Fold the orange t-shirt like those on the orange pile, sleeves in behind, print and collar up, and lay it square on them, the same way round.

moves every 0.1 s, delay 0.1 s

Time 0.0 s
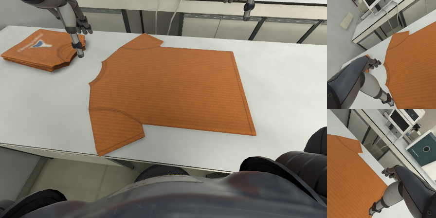C559 R549536359500600500486500599096t515488623i521606624m504606625r487607622l472604602e613529301 L441549341500600500514500401096t515512623i521394624m504394625r487393622l472396602e377530281 E492559

hold
B500500495
B501500484
B502500467
R503500500 L502500501 B503500452
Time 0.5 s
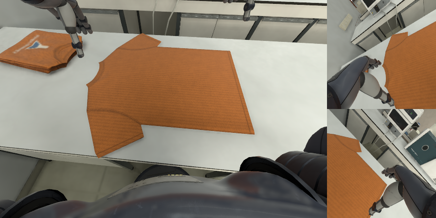C559 R549535359500600500486500599096t515488623i521606624m504606625r487607622l472604602e613529303 L441549341500600500514500401096t515512623i521394624m504394625r487393622l472396602e377530279 E492559

L503500501 B504500441
B504500434
R501500499 L501500500 B504500430
B504500430
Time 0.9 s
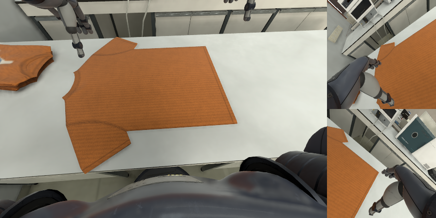C559 R549536359500600500486500599096t515488623i521606624m504606625r487607622l472604602e611529304 L441550341500600500514500401096t515512623i521394624m504394625r487393622l472396602e375530277 E492559

B504500435
B503500444
R499500500 B503500456
B502500471
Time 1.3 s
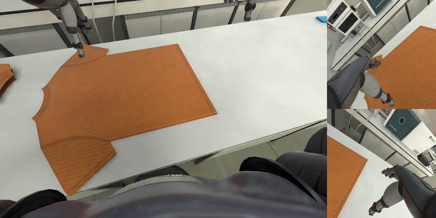C559 R549536359500600500486500599096t515488623i521606624m504606625r487607622l472604602e612529302 L441550341500600500514500401096t515512623i521394624m504394625r487393622l472396602e376530279 E492559

R497499500 L498499499 B501500488
L497500499
hold
R499500500 L499500499
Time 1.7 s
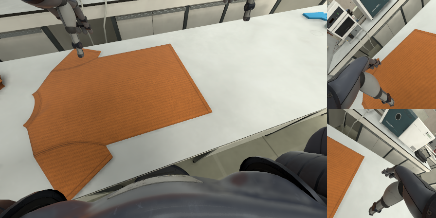C559 R549535359500600500486500599096t515488623i521606624m504606625r487607622l472604602e613529301 L441550341500600500514500401096t515512623i521394624m504394625r487393622l472396602e377530281 E492559

hold
hold
hold
hold
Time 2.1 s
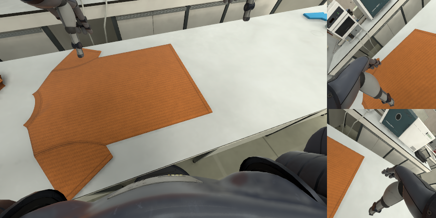C559 R549536359500600500486500599096t515488623i521606624m504606625r487607622l472604602e613529301 L441549341500600500514500401096t515512623i521394624m504394625r487393622l472396602e377530281 E492559

E501500
E516497
E543492
E568488
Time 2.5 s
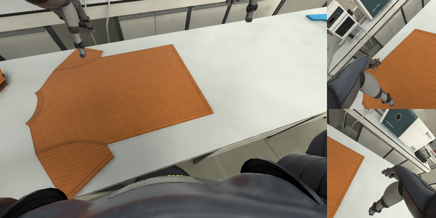C559 R553536357500600500489500599096t515488623i521606624m504606625r487607622l472604602e615529297 L444550342500600500511500401096t515512623i521394624m504394625r487393622l472396602e378530284 E494558

E576486
E561489
hold
hold
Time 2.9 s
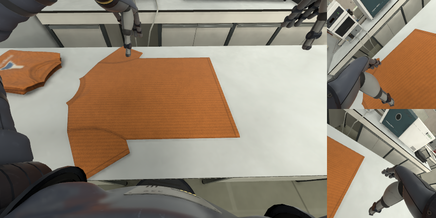C556 R583536338500600500515500599096t515488623i521606624m504606625r487607622l472604602e627529263 L474550352500600500485500401096t515512623i521394624m504394625r487393622l472396602e395530313 E509556

hold
hold
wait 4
R498500501500500501500
R496501503501499502500
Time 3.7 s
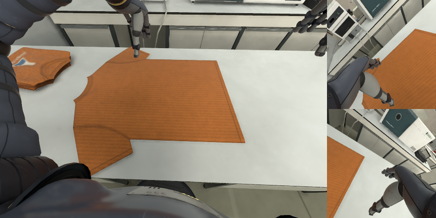C555 R588537333500600500521500598096t515488623i521606624m504606625r487607622l472604602e629530256 L480550353500600500479500402096t515512623i521394624m504394625r487393622l472396602e400531318 E512555

R494502505501499503500
R491503506501499504500e500498499
R488504508502498506500e500497498
R485504510503498507500e500499500
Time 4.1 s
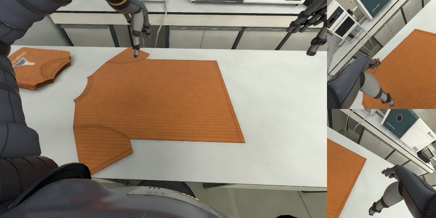C555 R585538335495600501519500598096t515488623i521606624m504606625r487607622l472604602e629529257 L480550353500600500479500402096t515512623i521394624m504394625r487393622l472396602e400531318 E512555

R483505511503498508500e499499502
R481505512503498510500e499498501
R479505513503498512500e499499501
R477505514503498514500e499499502
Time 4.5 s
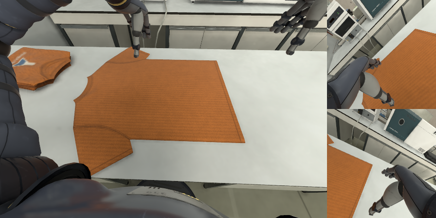C555 R577540340481598505516498599096t515488623i521606624m504606625r487607622l472604602e628529257 L480550353500600500479500402096t515512623i521394624m504394625r487393622l472396602e400531318 E512555

R476505514503499515500e499499502
R475505514503499516500e499498501
R474504514503499518500e499498501
R474502515503500520500e499498501
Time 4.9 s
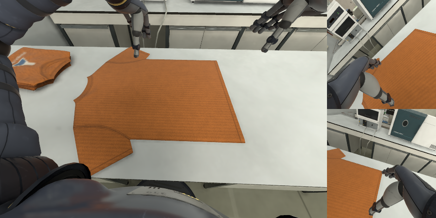C555 R565542347460591508514498599096t515488623i521606624m504606625r487607622l472604602e628528258 L480550353500600500479500402096t515512623i521394624m504394625r487393622l472396602e400531318 E512555

R475501515502502522500e499498501
R476499516502503523500e498498503
R478497516502503524500e498498503
R482496517502504526500e498497502
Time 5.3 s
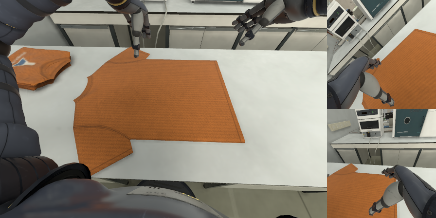C555 R555541353436576512517499599096t515488623i521606624m504606625r487607622l472604602e627527259 L480550353500600500479500402096t515512623i521394624m504394625r487393622l472396602e400531318 E512555

R486494518502506527500e499498501
R491492518501507528500e498497502
R492491521499508531500e496496506
R489489528494510537500e492497515
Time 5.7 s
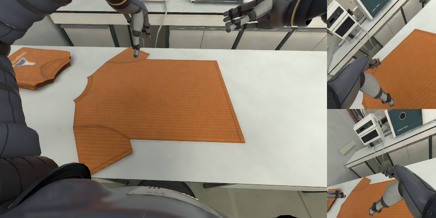C555 R547537362411540520525507597096t515488623i521606624m504606625r487607622l472604602e626526260 L480550353500600500479500402096t515512623i521394624m504394625r487393622l472396602e400531318 E512555

R484489536487511543500e485498527
R482492543483511546500e480500534
R485497547481513546500
R491505548480515545500
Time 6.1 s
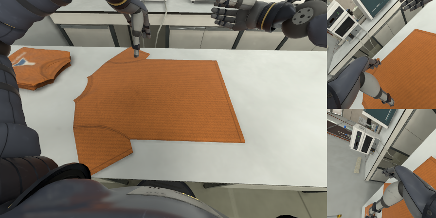C555 R540531378407485533524543587096t515488623i521606624m504606625r487607622l472604602e620525270 L480550353500600500479500402096t515512623i521394624m504394625r487393622l472396602e400531318 E512555

R497513548480517545500
R502522547479519544500e471510534
R503531545478521543500
R499534541477521544500
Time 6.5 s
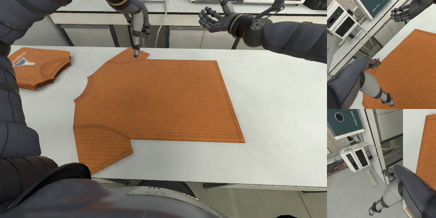C555 R540536400443448564503576564096t515488623i521606624m504606625r487607622l472604602e609529286 L480550353500600500479500402096t515512623i521394624m504394625r487393622l472396602e400531318 E512555

R488531536477517548500
R479524531476514555500
R488513523477513561500e471512519
R510497513481514563500e489504507
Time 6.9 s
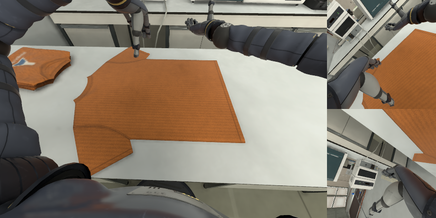C555 R538549416502456590453579540096t515488623i521606624m504606625r487607622l472604602e593535299 L480550353500600500479500402096t515512623i521394624m504394625r487393622l472396602e400531318 E512555

R530484505486516561500e505500497
R536480500489515559500e512498493
R534480497491514558500e514500493
R530480496491513556500e515500491
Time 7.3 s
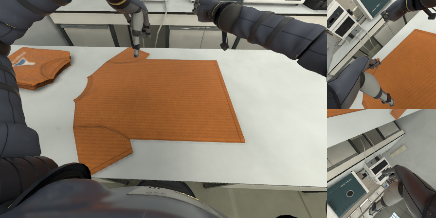C555 R551545419545499589413523544096t515488623i521606624m504606625r487607622l472604602e592536299 L480550353500600500479500402096t515512623i521394624m504394625r487393622l472396602e400531319 E512555

R526481495492512554500e514501491
R523480494493511553500e513500491
R522480493494510551500e513501491
R520479492495510549500e512501492
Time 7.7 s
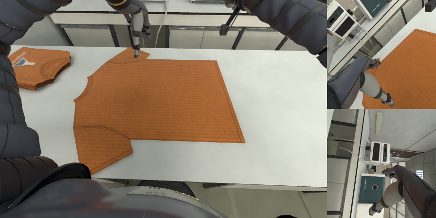C555 R562538416540547578430461559096t515488623i521606624m504606625r487607622l472604602e599536296 L480550353500600500479500402096t515512623i521394624m504394625r487393622l472396602e400531318 E512555

R518480492494509547500e510500493
R518487492491510545500e508501494
R517508493485512538500
R513532494479512523500
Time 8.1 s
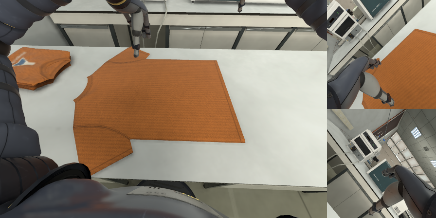C555 R569533412508574567478436574096t515488623i521606624m504606625r487607622l472604602e603536293 L480550353500600500479500402096t515512623i521394624m504394625r487393622l472396602e400530318 E512555

R507545493477510510500
R502546491477507504500
R499543488479505502500
R499537487481503501500
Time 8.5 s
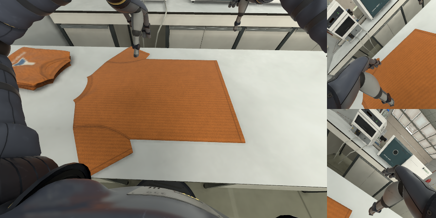C555 R572552407502593538498462593096t515488623i521606624m504606625r487607622l472604602e601539294 L480550353500600500479500402096t515512623i521394624m504394625r487393622l472396602e400530318 E512555

R499531486483503501500
R498527486484502501500
R497523487486501501500
R497518489489501501500
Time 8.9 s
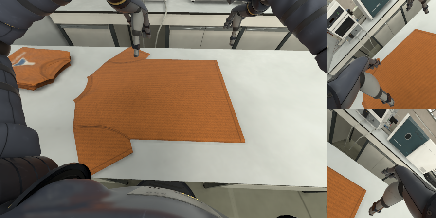C555 R571566401501599514502486599096t515488623i521606624m504606625r487607622l472604602e598541297 L480550353500600500479500402096t515512623i521394624m504394625r487393622l472396602e400530318 E512555

R498513490491501500500
R498510492493501500500
R499507495495500500500
hold
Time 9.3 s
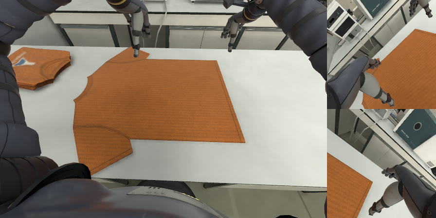C555 R570572396500600502503498600096t515488623i521606624m504606625r487607622l472604602e597542298 L480550353500600500479500402096t515512623i521394624m504394625r487393622l472396602e400530318 E512555

R500501499
hold
hold
R500501501t500501501i500499501m500498500r500498500l500499501 L495500508t500499500i500501500m500502500r500502500l500501501
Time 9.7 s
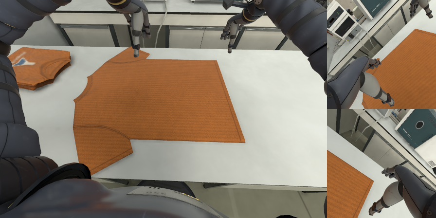C555 R570572396500600500503500600096t515488623i521606624m504606625r487607622l472604602e596542298 L480550353500600500479500402096t515512623i521394624m504394625r487393622l472396602e400530318 E512555

R500503502t500510501i500490501m500490500r500490500l500493504 L490501517500499500500t500490501i500510501m500510500r500510500l500507504
R499505502t500511501i500487501m500488500r500488500l500492504 L487503523500498500500t500489501i500513501m500512500r500512500l500508504
R499506502t500515501i500487500m500488500r500488500l501492504 L486503525500498500500t500485501i500514501m500512500r500512500l500508504
R499507503t500513500i500488500m500488500r500488500l501491504 L485504527500498500500t500488500i500511500m500512500r500512500l501509504
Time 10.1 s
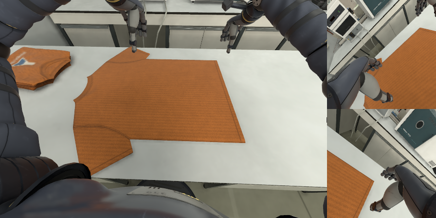C555 R570573397500600500503500600086t515496624i521596625m504598625r488598622l472599605e596542298 L477551359500600500481500402086t515504624i521404625m504402625r488402622l472401605e399532318 E512555

R500507503t500513500i500488500m500488500r500488500l500492503 L485506529500498500500t500490501i500504500m500502500r500507500
R499508503t500511500i500489500m500488500r500488500l500490502 L484508531501498500500t500498500m500502500r500502500l500501500
R499508504t500505500i500495500m500495500r500495500l500494501 L483508532501498500500t500494500i500503500m500502500r500502500l500503501
R499508504t500503500i500497500m500495500r500496500l500496500 L483510532500497500500t501481498i500510500m500507500e497504499
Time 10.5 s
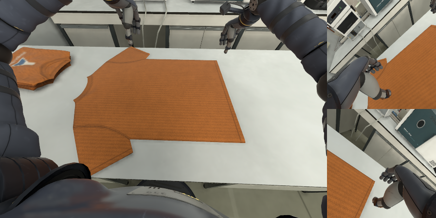C555 R569577398500600500503500600053t515513624i521580625m504582625r488582622l473586610e595544299 L470554373500600500484500401066t515492625i521412626m504410625r488412622l472409608e397535318 E512555

R500508504t500502500i500498500m500499500r500498500l500496500 L484512533500497500500t500499500i500501500m500501500l500503501
R500509504500501500500t501513498i500492499m500496499 L484513533501497500500t500506500i500498500m500501500
R500510504t500503500i500498500m500499500 L485515533501497500500t499511500
R499510504t500498500i500502500m500499500 L485516533501497500500m500501500
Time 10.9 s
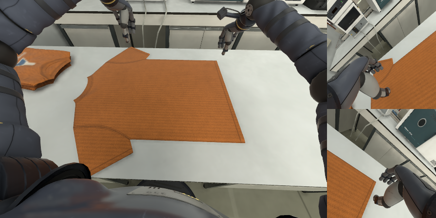C555 R569581400500600500504500600041t516520624i521575625m504578625r488579622l473581610e593546300 L462559388500600500488500401060t515489625i521415626m504413625r488414622l472412609e397538318 E512555

R499509504t499494501 L486517533501497500500
R499509504i500502500 L487518533
R499509504500500501500 L488519532500498500500
R499510504 L489520530500497500500
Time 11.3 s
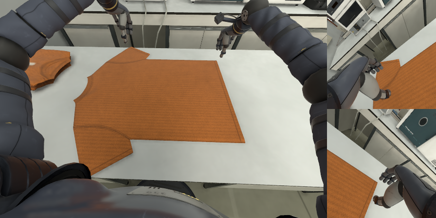C555 R569585401500600500504500600047t515516624i521578625m504578625r488579622l473581610e591548301 L457566400500600500491500400063t515492624i521414626m504414625r488414622l472412609e400541321 E512555

R499509504 L490520529501497500500
R499509504 L492520528501497500500e514504508
R500508504 L493519527501497500500
R500509503 L494519526
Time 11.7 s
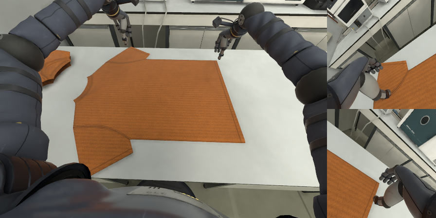C555 R568589404499600500504500600048t515515625i521578625m504578625r488579622l473581610e589549302 L452576415500600499496499400063t515492624i521414626m504414625r488414622l472412609e406544324 E512555

R500508503 L495522524
R499508503 L496523522
R499507503 L496523519
R500506503 L496522517
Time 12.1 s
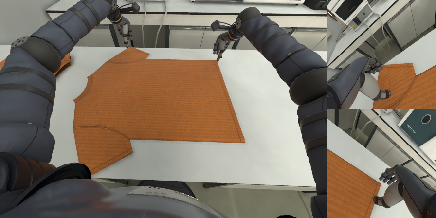C555 R568592405499600500504500600048t515515625i521578625m504578625r488579622l473581610e587551303 L450584424500600500496500400063t515492624i521414626m504414625r488414622l472412609e414547328 E512555

R500505503 L497522515
R499505502 L498520513
R499505502 L498517511
L499509507
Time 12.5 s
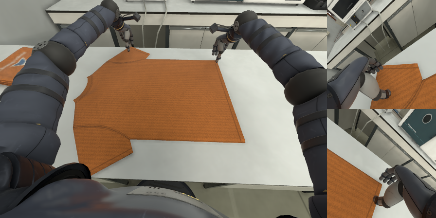C555 R568595406499600500504500600048t515515625i521578625m504578625r488579622l473581610e585552304 L449594431500600500497500400063t515492624i521414626m504414625r488414622l472412609e422551330 E512555

L500503502
hold
hold
R500502500 L500502500
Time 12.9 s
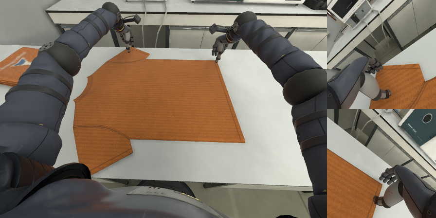C555 R568596406499600500504500600048t515515625i521578625m504578625r488579622l473581610e585553304 L449596432500600500497500400063t515492624i521414626m504414625r488414622l472412609e424552331 E512555

R500505500 L500504500
R500507500 L500506500
R501507499 L500506500
R501507499 L500507500
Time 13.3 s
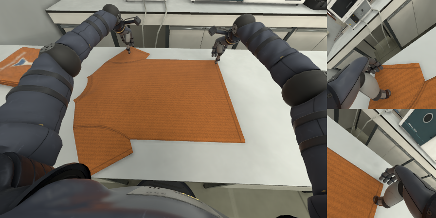C555 R568598406499600500504500600048t515515625i521578625m504578625r488579622l473581610e585554304 L448598432500600500497500400063t515492624i521414626m504414625r488414622l472412609e424553331 E512555

R501508500 L500507500
R501508500 L500508500
R500507500500499499500 L500507500
R500506500 L500506499
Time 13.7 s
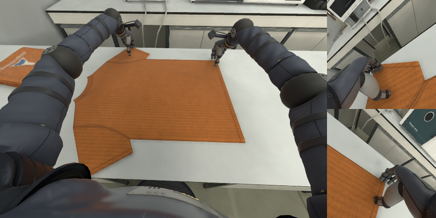C555 R568601406499600500504500600048t515515625i521578625m504578625r488579622l473581610e585555304 L448601432500600500497500400063t515492624i521414626m504414625r488414622l472412609e425554331 E512555

R500505499 L500505499
R500503499
hold
hold
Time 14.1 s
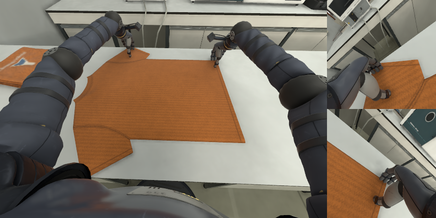C555 R568603406500600500503500600048t515515625i521578625m504578625r488579622l473581610e585556304 L448603432500600500497500400063t515492624i521414626m504414625r488414622l472412609e424555331 E512555

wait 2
L500500500
R500501500 L500501500
L500502500
R500502500 L500503500
L500503500
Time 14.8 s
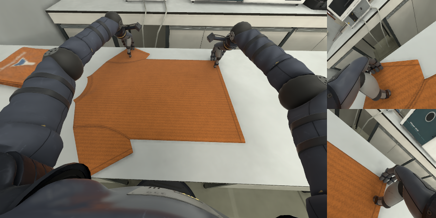C555 R568603406500600500503500600048t515515625i521578625m504578625r488579622l473581610e585557304 L448604432500600500497500400063t515492624i521414626m504414625r488414622l472412609e425556331 E512555

R500501500 L500503500
R500502500
L500503500499500501500
R500502500
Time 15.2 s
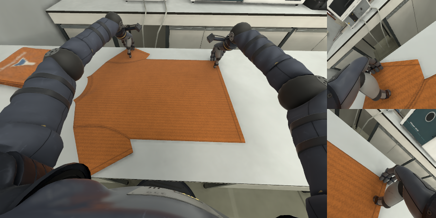C555 R568604407500600500503500600048t515515625i521578625m504578625r488579622l473581610e585557304 L448604433500600501497501400063t515492624i521414626m504414625r488414622l472412609e425556331 E512555

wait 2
R501503500 L499504500
Rt501500500
R500504501
R500504501 L500505500t500499501
Rt500499500
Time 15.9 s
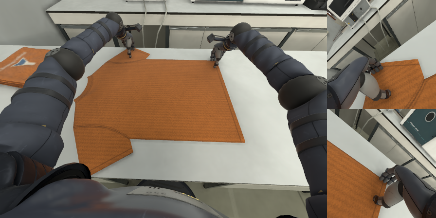C555 R568604407500600500503500600047t515516624i521578625m504578625r488579622l473581610e585557304 L448604433499600501497501400063t515492624i521414626m504414625r488414622l472412609e425556332 E512555

R500505501
Lt501500500i500500499
Lt501498500i500502500m500501500r500506500l500506500
Lt501492499i500505500m500503500
R500506500 Lt501486499i500508500m500505500
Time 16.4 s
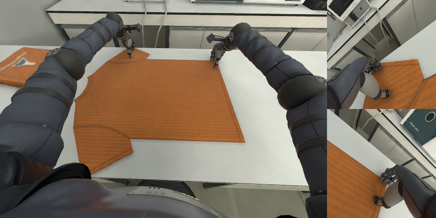C555 R568604407500600500503500600047t515515624i521578625m504578625r488579622l473581610e585557304 L449604433499600500497500400062t515491625i521415625m504414625r488415622l472413610e426556332 E512555

L499506500t501489499i500506500r500503500l500502500
Rt501499500m500501501 Li500505500m500505500r500505500l500504500
R501506501i500501501 Lt500498500i500504500m500505500r500507500l500506500
Ll500506500
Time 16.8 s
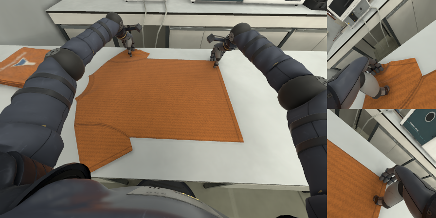C555 R568604407500600500503500600047t515516624i521578625m504578625r488579622l473581610e585557304 L449604433500600500497500400047t516482624i521421625m504418625r488420622l472418609e425556332 E512555

Lt499500500m500503500r500504500l500504500
Lm500502500r500503500l500503500
hold
Rt500501500i500497499m500497500r500497500l500499500 Lt500499500i500502500m500502500l500502500
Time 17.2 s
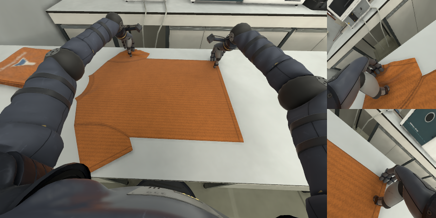C555 R568604407500600501503499600047t515516624i521578626m504578626r488579622l473581610e585557304 L449604433500600501497501400043t516482624i521423625m504423625r488428622l472426609e425556332 E512555

R500506500t500504501i500494500m500495500r500495500l500497500 Lt500488498i500507499m500504499r500501500
R500506498m500495500r500495500 L499506498t501476495i500514498m500508499
R500506497t500505500i500495500m500495500r500495500l500497500 L499505497t503465489i500519496m500511498r500502500l500501500
R501506497t500505500i500493500m500495500r500495500l500497500 L499505497t503471489i500517496m500511498r500504500l500503500
R501506497t500505500i500493500m500495500r500495500l500497500 L500505497t502482492i500513496m500510498r500507500l500507500
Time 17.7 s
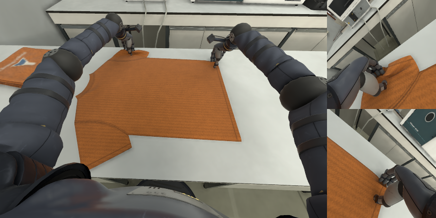C555 R568604406500600500503500600038t515519625i521572626m504573625r488574622l472578610e586557304 L448604432500600500497500400012t516460620i521436623m504431624r488430622l472427609e424556331 E512555

R501506497i500494500m500495500r500495500l500496500 L500504497t501489496i499512497m500508499r500507500l500508500
R501506497t501505500i500493500m500495500r500495500l500496500 L500505497t501489495i499513496m500507499r500506500
R501505497t501505500i500493500m500495500r500495500l500496500 L500506497t501487495i499515496m500506499r500504500l500505500
R500505497t500505500i500493500m500495500r500495500l500496500 L499506497t502486494i500516495m500506499r500504500l500504500
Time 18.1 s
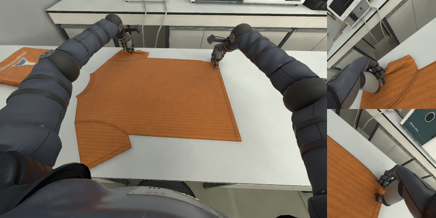C555 R568604405500600500503500600028t514524625i521566626m504567625r488568622l472574610e588558303 L448604431500600501497501400000t517452617i521439623m504439623r488437622l472435610e421557331 E512555

R500506498t500505500i500493499m500495500r500495500l500495500 L499506497t502485493m500506499r500504500l500504500
R500506498t500505500i500493499m500495500r500495500l500495500 L499507496t502484492i499518494m501507498r500504500l500504500
R501505497t500505500i500494500m500495500r500495500l500495500 L499507496t502483492m501508498r500503500
R501505497t500505500i500495500m500495500r500494500l500494500 L499507496t502483491i499518493r500502500l501502500
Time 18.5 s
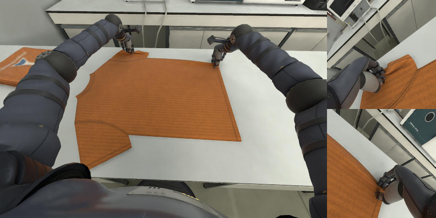C555 R568604403500600500503500600013t515530625i521556625m504560625r488561622l472568610e590558302 L448604429500600501497501400000t517452619i521440624m504442624r488442622l472440610e419557330 E512555

R500506498t500505500i500494500m500495500r500494500l500494500 L499507497t502482490i500519493m500508497r500502500l501502500
R500506498t500505500i500493499m500494500r500494500l500494500 L499507497t502481490i500520493m500509497r500503500l500503500
R501506498t500505500m500495500r500494500l500494500 L499507497t502481490
R501506499t500506500m500494500r500494500l500494500 Lt502480489i499520492
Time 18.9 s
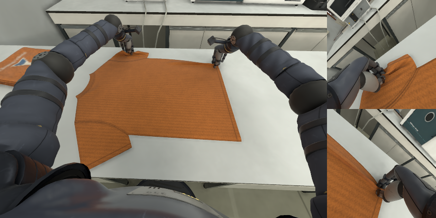C555 R568604402500600501503499600004t515535625i521552626m504555626r488555622l472562610e592558301 L448604428500600501497501400000t517452619i521440625m504443624r488445622l473443610e417557329 E512555

R501506499t500502499i500497499m500494499r500494500l500494500 L500507499t502479489i498521492m501509496r500502500l500502500
Rt501507498i499495498m500497498l501492500 L500507500
Rt502522492i498487495m500493496 L500506500t502478488
Rt504535484i497481491m501491494 Li499522491m500509496r500501500l500501500
